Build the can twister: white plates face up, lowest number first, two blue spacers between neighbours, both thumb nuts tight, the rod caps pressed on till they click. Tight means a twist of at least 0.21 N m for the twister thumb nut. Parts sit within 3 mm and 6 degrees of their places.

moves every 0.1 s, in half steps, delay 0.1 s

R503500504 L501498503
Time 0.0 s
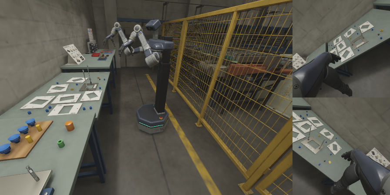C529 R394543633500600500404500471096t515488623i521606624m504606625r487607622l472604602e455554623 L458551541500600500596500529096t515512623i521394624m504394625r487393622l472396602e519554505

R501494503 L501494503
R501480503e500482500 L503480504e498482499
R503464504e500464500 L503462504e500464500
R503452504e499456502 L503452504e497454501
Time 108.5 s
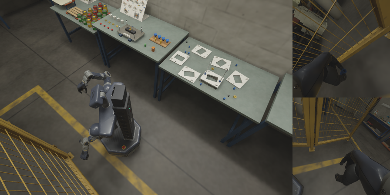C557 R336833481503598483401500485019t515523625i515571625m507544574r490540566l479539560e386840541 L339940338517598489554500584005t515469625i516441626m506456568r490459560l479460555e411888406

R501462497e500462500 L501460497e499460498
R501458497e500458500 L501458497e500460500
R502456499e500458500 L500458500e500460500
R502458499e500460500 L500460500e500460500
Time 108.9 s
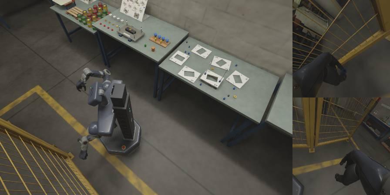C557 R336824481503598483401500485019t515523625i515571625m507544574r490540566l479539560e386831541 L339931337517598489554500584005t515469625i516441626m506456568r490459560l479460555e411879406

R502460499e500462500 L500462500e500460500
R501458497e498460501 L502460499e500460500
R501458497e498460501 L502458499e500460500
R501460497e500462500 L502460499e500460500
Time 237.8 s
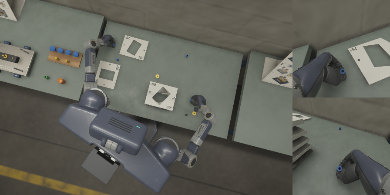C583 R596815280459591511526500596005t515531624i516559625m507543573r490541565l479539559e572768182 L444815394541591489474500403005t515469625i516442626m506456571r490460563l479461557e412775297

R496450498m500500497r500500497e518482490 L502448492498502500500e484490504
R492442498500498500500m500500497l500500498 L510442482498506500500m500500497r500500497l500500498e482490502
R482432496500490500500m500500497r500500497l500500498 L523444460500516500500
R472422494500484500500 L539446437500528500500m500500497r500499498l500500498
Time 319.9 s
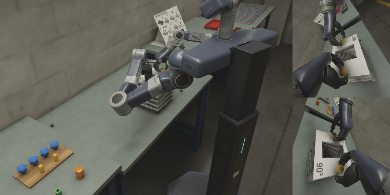C533 R523693631500600500407500463038t514520624i523573625m506573625r490541559l478541554e623653650 L500692596501600500478500402038t516480625i524427626m506427625r490459559l478460554e470673503

R477504501r500500502l501498503 L520504514r500500502l500500502
R463506504r500500502l501499504 L530506528r500500502
R484504495r500500502 L510504516l501500501
R509502484t500506500 L484502501t501493499r500500501l501500501
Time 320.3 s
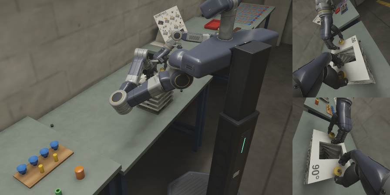C533 R519693631500600500407500463043t515515624i523573626m506573625r490540565l479539558e618653650 L503693598501600500478500402044t514486625i524427626m506427625r490460565l478461558e470673507

R511502471t501509500e507494502 L472502505t500493499i500502499e499494496
R509502465t504509500 L470500510501500502500t497488498i499508498m500504499r500500499
R537502479t506511500 L461500477t495479497i499512498m500507499r500500497l500500497
R564502502t506512499i501500499 L461500441t497467493i498517497m500511497
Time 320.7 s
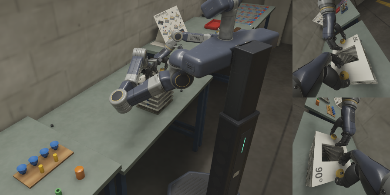C533 R521693628500600500407500463045t511514625i523573626m506573625r490541566l479539559e620652650 L501693600501600500478500403048t520489625i524425626m506428625r490460566l479461559e470672507

R538502519t504507499i500495499m500498500 L489500449t502467490i495527494m499512495r500500497
R495502529t500498500i500499500m500497500 L522500471i492538494m499508496r500500497l501499498
R486504545m499491499e484496501 L541502478t500521505i498503500m500488504r500500502l500500502e500500500
R491502547t499496500m499493499e488494502 L552502478t502527506m501484505r500500502l500500502e498496501
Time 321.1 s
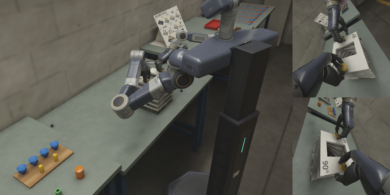C533 R526693630499600500408499462036t516524624i524572625m507578626r490541566l479539559e626654650 L498693593500600502479501402012t513459619i524423626m505440621r490460562l479460556e472674499

R475502513t499498500m499496500e465494501 L553502514t501526505i500507499m501484504
R456500470i499497500m499500500e443492500 L534502552t500507501i499508499m503497501r500500502l500500502
R473502463m500502500 L496502544t500498500m503498501
R502502474 L468502513t500495500i500499500m502499501r500500502
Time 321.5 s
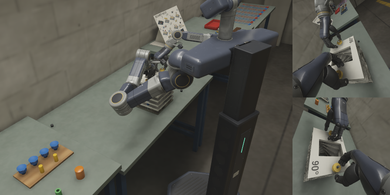C533 R520693632500600500407500462037t515520624i524573625m506571625r490541566l479539559e619653650 L505693597500600500478500402044t515485625i523428625m506423626r490460564l479460558e470672506

R508502468t503505500 L464502506t499495499m501500500
R507502464t505506500 L465504508t494493499i501498500m500501500
R538502481t505509500i500501500 L461502477t492490499m499502500
R565502504t506512499e565504499 L464502443t492487498m499502500
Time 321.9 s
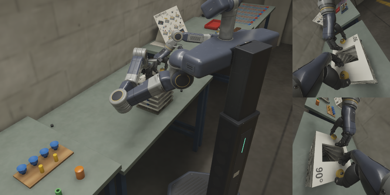C533 R521693627500600500407500463045t511513625i523572625m506573625r490541566l479539559e619653650 L500693600500600500478500402048t520488625i524428625m508423626r490460566l479460559e470672507

R541502520t506509499 L500502451t497495499m499503500
R500502532t501501500i501499500 L538500481t501501500m499504500
R489502548t498497501 L554502484t502503501
R493502549m499495499 L547502482i500508500e499498498
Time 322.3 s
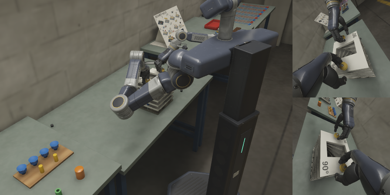C533 R526693630500600500407499462036t517524624i524574625m507577626r490541566l479539559e626654650 L498693592500600501478501402039t513477624i524420626m506426625r490460566l479460559e472674499

R470502512t498498500i499496500 L535502518i499506500m501505500
R449502473i498493499e443490500 L517502556i500501500m501508499
R471502463i498497499m500501500 L491502543m501504500
R506500473 L472502512i500497500
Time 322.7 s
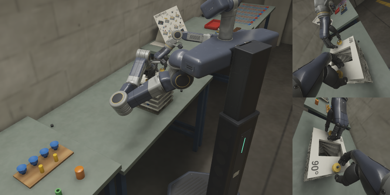C533 R519693633500600499407500462037t515520625i524572625m506573625r490541566l479539559e619653650 L505693597500600500478500402038t514481625i523429625m506428625r490460566l479460559e470672506

R512500466t503504500 L468502506i500499500m500499500
R509500463t506505500i500501501 L467502509t493495499
R538500481t508508500 L461502477t491491499m500497500
R565500505t507511499i501501501e567506498 L462502443t492487498m500498500
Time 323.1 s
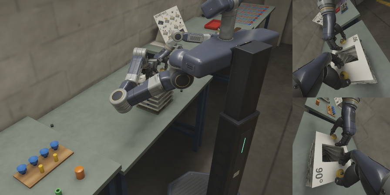C533 R521693628500600500407500463044t511513625i523571625m506574625r490541566l479539559e619653650 L501693599500600499478499403045t521488625i524427625m507429625r490460566l479460559e470672507

R539502521t506509499i501500500e540502499 L499502452t498494499
R498502532t500501500i501500500 L537500479t501500500m500499500
R489502548t498498500m500495500 L554502484t502503501e499498503
R494502551t497497500m500494500 L549502483i500508500
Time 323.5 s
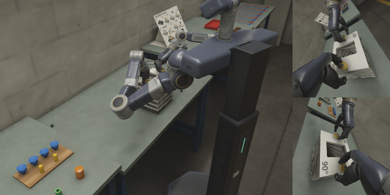C533 R527693629500600500407499462036t518524624i524573626m507578625r490541566l479539559e626653650 L496693592500600501479501402039t513477623i523420626m507427625r490460566l479460559e472674499

R472502512m500498500 L535502518i500506500m500505500
R450502471i498493499 L517502556t501500500i500504499m501508499
R469502464m500501500e468492500 L490502546t501500500
R506502475e503490501 L472502512i500499500m500501500
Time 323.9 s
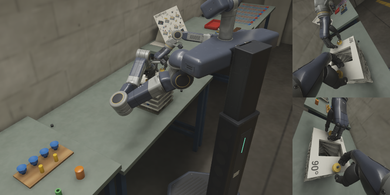C533 R521693634500600499407500462037t515521624i524573626m506572625r490541566l479539559e619653650 L505693595500600500478500402037t514480624i523430625m506426625r490460566l479460559e470673506

R512500466 L468502505t497496500i500497501m500499501
R509500463t505505500i500501500m500501500 L467502509t492495499m500499500
R537502479t507508500 L460502476t490492499i500498500m500499500
R565502504t507511500i500502500 L461502441t490487499
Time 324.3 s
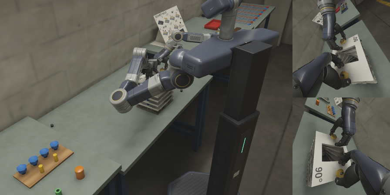C533 R521693627500600500407500462044t511513624i523572625m506573625r490541566l479539559e619652650 L500693600500600499478499402046t522489625i524428625m507428625r490460566l479460559e470672507

R539502523t505506500 L499502452t497494499e512506454
R500502530t502501500 L535502484t501500500
R488502527t498498500m499496500 L535502499t502502500
Rt497496500 Li501507500
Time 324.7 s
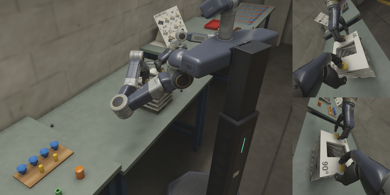C533 R526693630500600500407500462036t518524624i523573625m507577625r490541566l479539559e626654650 L498693593500600501479501402039t513477624i523421626m507427625r490460566l479460559e472674499

Rm499497500 Li501506500
Li501506500
R506502504i500498500m500497500 L509502490
R506502523e503494501 L525502479i500506499
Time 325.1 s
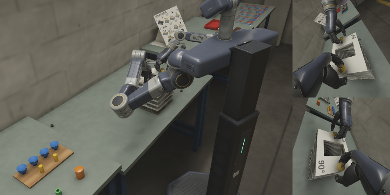C533 R525693631500600500407500462038t515521624i523575625m506574625r490541566l479539559e625654650 L499693593500600501478501402039t514479624i524425626m506426625r490460566l479460559e472673500

R500500538 L537502477
R472502512 L529502518i499505499
R449502473i499492500m500501500 L514502559i499500500m500508499
R469500464m500502500 L490502546t501501500i500497500m500504499
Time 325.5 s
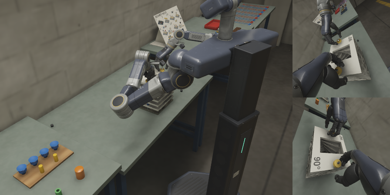C533 R523693635500600500407500462037t515520624i524574625m506571625r490541566l479539559e622653650 L504693593500600501478501402036t514479624i524431625m506425625r490460566l479460559e471674502

R506500473 L474502511t501497500i500495501
R514500468t503505500e509494501 L472500505t500492500i500495501
R511502463t506506500i500502500 L471500508t496491500i500496501m500498501
R538502481t507509500 L463502477t495488499e504500467
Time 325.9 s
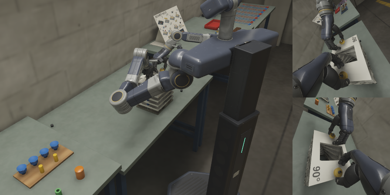C533 R520693629500600500407500463042t510514624i523570625m506573625r490541566l479539559e619652650 L501693599501600500478500403044t519488625i524428625m506429624r490460566l479460559e470673507

R565502505t506511499i500503500 L464502443t496485498i500498500e514508434
R542502524t504506499 L499502452t499494499m500499500e512508456
R499502534t502502500 L536502481t500502500i500502500
R487502549t498498500 L552502485t501504501i500505500
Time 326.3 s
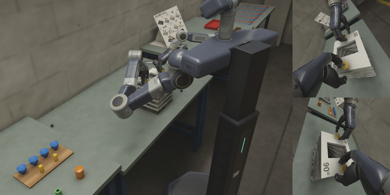C533 R528693628500600500407500462036t517524624i523573625m507577626r490541566l479539559e627653650 L496693593500600501478501402037t514475624i523421626m506427625r490460566l479460559e472674498

R494502551t497496501m499495500 L549502481i500508500
R472502512m500497500 L537502517i500506499
R450500471i499493499e441486501 L519502555i500504499m501508499
R471500463 L492502545i501501500
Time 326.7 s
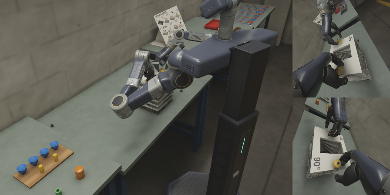C533 R523693635500600500407500462037t515521624i524575625m506572625r490541566l479539559e622654650 L504693593500600501478501402038t515479625i523428625m506425625r490460566l479460559e471674502

R506500475i500499500m500501500 L472502512i501499500m500501500
R513500468t503505499m500502500 L470502506t500492499
R511500463t505506499 L472502510t496491498i500498500
R537500479t507509499i500501500 L463500477t494488499i500498501m500499501e506502466
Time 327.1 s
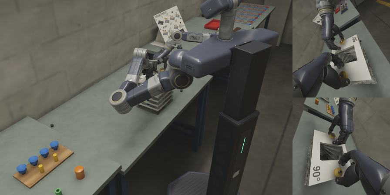C533 R520693629500600500407500463042t510514625i523571625m506572625r490541566l479539559e619652650 L501693599501600500478500403044t520487625i524429625m506428625r490460566l479460559e470673507

R565502505t507512499 L463500441t495485498i499497501m500498501e515508432
R540502524t505507500i500502500 L500502451t498494499e512508456
R499502534t501501500 L538502481t501502500m500499500e503504495
R488502551t498497501m499495500 L554502484t501504501e501502504
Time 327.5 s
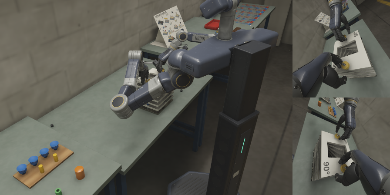C533 R528693628500600500407500462036t517523624i523572625m507577625r490541566l479539559e627653650 L495693593500600501478501402036t514476624i524423626m506427626r490460566l479460559e472674498

R492502551t497496501m499494500 L549502483i501508500
R472500512 L535502518i501507499m501505499
R450500471i499494500e443490500 L519504555m501508499
R470502462t500499500 L492502545m500504499
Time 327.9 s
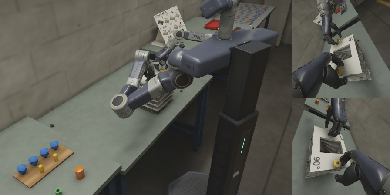C533 R523693635500600500407500462036t515521625i524574625m506571625r490541566l479539559e622653650 L504693593500600501478501402038t515479624i524429625m506425625r490460566l479460559e471674502

R506502473i500499500m500501500 L472502512
R513500468t503505499 L471502508t500492499i500498500
R511502465t506506500i501501500m500502500 L472500510t496491499i499497501m500498501
R538502481t507509499 L464500476t495488499
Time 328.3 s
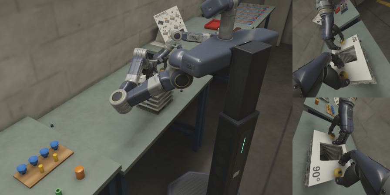C533 R520693630500600500407500463041t510515625i523572625m506572625r490541566l479539559e619652650 L502693599501600500478500402042t519487625i524430625m506429625r490460566l479460559e470672507

R565502504t507512499e565504499 L463502441t495485499i499497501e515510432
R541502520t506509499 L499502452t499494499
R501502534t500501500 L537502479t501501500i500501500
R489502550t498497500 L554502484t501504501
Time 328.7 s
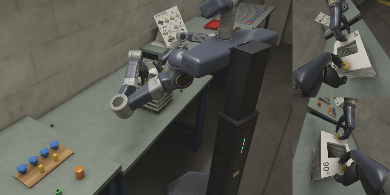C533 R528693628499600500407499462037t517524624i524574625m507577626r490541566l479539559e627653650 L495693593500600501479501402036t514475624i523422626m506427625r490460566l479460559e472674498

R496502552m499495499 L546502480i501508499
R497502510t498498501i499496500m500497500 L523502499t500502500i500507499m501505499
R492500469i498493499m500498500 L494504521i500502500m501508499
R493500467i498493499e484490501 L486502522m501507499
